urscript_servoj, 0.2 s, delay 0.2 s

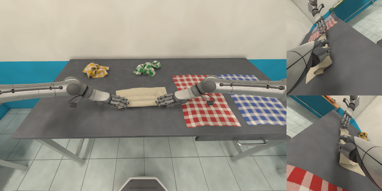R joints 62 70 -80 117 106 -34 -42, 533 -191 827, 1 11 -99, 8 99 11, 40, tips 30 104 101, 29 155 104, 5 167 110, -19 156 105. L joints 58 72 -77 120 104 -34 -41, 522 201 827, 1 -10 -99, -10 99 -11, 39, tips 30 -105 101, 29 -155 104, 4 -165 110, -19 -156 105. Torso joints 689. Base. Head 0 48. Camera 133 0 1386, 67 0 -75, 0 -100 0
servoj([1.0827, 1.2266, -1.3977, 2.0494, 1.8577, -0.5894, -0.7403]) # right
rq_move(156) # right
set_thumb([0.030, 0.104, 0.101]) # right
set_index([0.029, 0.155, 0.104]) # right
set_middle([0.005, 0.167, 0.110]) # right
set_ring([-0.019, 0.156, 0.105]) # right
servoj([1.0204, 1.2603, -1.3430, 2.0872, 1.8150, -0.6010, -0.7096]) # left
rq_move(159) # left
set_thumb([0.030, -0.105, 0.101]) # left
set_index([0.029, -0.155, 0.104]) # left
set_middle([0.004, -0.165, 0.110]) # left
set_ring([-0.019, -0.156, 0.105]) # left
set_torso([0.689])
set_base([0.000, 0.000, 0.0000])
set_head([0.0006, 0.8376])

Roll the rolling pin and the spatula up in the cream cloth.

servoj([1.1069, 1.1492, -1.3595, 1.8848, 1.9668, -0.6677, -0.8471]) # right
set_thumb([0.030, 0.105, 0.102]) # right
set_index([0.028, 0.154, 0.105]) # right
set_middle([0.005, 0.168, 0.108]) # right
set_ring([-0.019, 0.157, 0.105]) # right
servoj([1.0344, 1.1848, -1.2901, 1.9316, 1.9107, -0.6832, -0.8085]) # left
set_thumb([0.030, -0.104, 0.101]) # left
set_index([0.029, -0.154, 0.105]) # left
set_ring([-0.019, -0.156, 0.106]) # left
set_base([0.000, 0.000, -0.0001])
set_head([-0.0014, 0.8368])
